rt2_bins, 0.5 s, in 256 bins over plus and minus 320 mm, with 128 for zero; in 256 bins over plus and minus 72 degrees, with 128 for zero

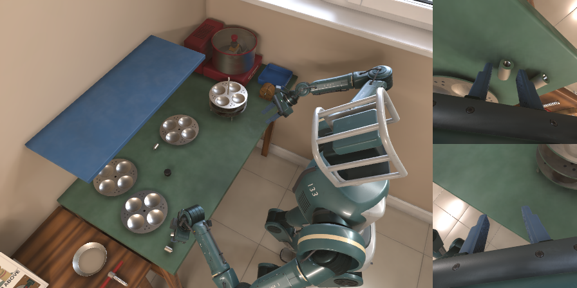R 311 -441 98, 64 32 -70, 45 -89 0, 51. L 559 176 23, 40 5 -92, -13 99 0, 37. Base. Camera 286 592 1242, 15 -58 -80, -97 -25 0

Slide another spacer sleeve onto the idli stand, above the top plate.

0 128 128 128 128 128 128 137 128 128 126 128 128 128 221 128 128 128
